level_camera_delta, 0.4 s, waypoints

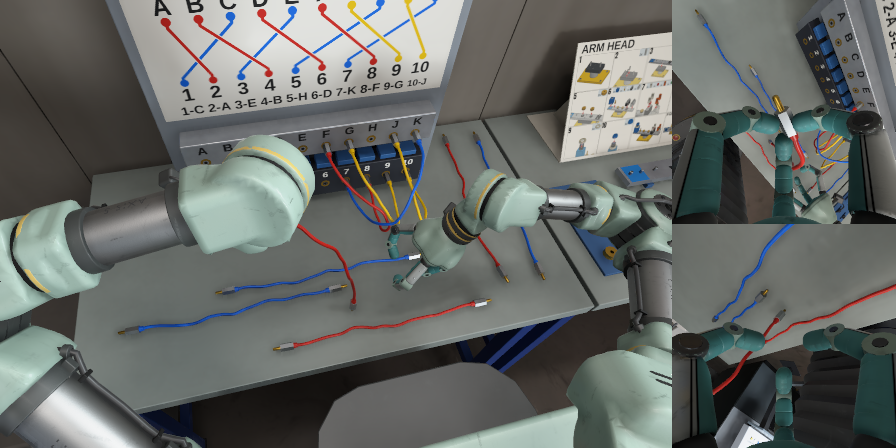R 143 704 382, -46 89 -2, 49 23 -84, 42, tips 0 -29 132, 25 14 133, -25 14 133. L -113 489 338, -25 85 46, -19 -51 84, 14, tips 0 18 133, 12 -7 132, -11 -7 131. Base. Camera 1698, 3 82 57, 100 -3 0

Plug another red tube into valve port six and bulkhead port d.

R440610480496516513499t500500501i500500500m500500500 L500500500500500500487t500494497i499505499m501506497 B500500500
